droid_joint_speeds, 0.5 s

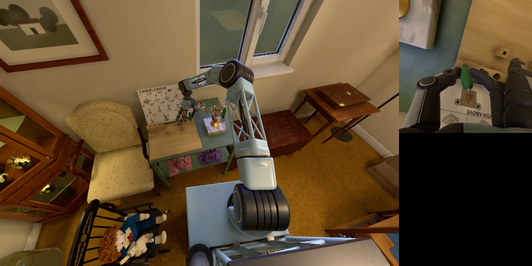R joints 7 70 37 71 -40 63 -77, 817 169 857, -17 -4 -98, -37 93 3, 14, tips 0 -20 175, 30 105 172, 0 17 177, -30 108 170. Torso joints 599. Base. Head -7 54. Camera 12 194 1740, 58 -7 -81, -13 -99 0

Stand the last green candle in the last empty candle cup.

[0.04, -0.11, 0.06, 0.04, 0.03, 0.09, 0.00, 1.00, 0.000, 0.000, 0.000, 0.000, 0.000, 0.000, 0.000, 0.000, 0.000, 0.000, 0.000, 0.000, 0.001, 0.000, 0.000, 0.000, 0.00, 0.00]
